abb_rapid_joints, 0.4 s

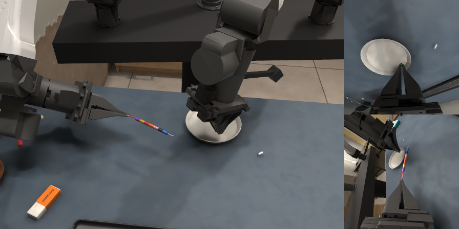R joints -14 49 88 79 37 102, 443 -229 71, -15 86 -49, 64 -29 -71, 0. L joints 41 54 58 51 85 -16, 447 -36 28, 16 -25 -96, 85 53 0, 5. Camera 913 -154 525, -72 3 -70, 3 100 1
T_ROB_R: MoveAbsJ [-13.9,49.3,87.9,78.5,37.4,102.2], vmax, fine, tool0;
T_ROB_R: g_MoveTo 0.0;
T_ROB_L: MoveAbsJ [40.8,54.3,58.3,50.9,85.1,-16.2], vmax, fine, tool0;
T_ROB_L: g_MoveTo 5.0;

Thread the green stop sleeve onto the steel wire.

T_ROB_L: MoveAbsJ [41.5,51.0,61.0,46.1,92.8,7.5], vmax, fine, tool0;
T_ROB_L: g_MoveTo 0.0;
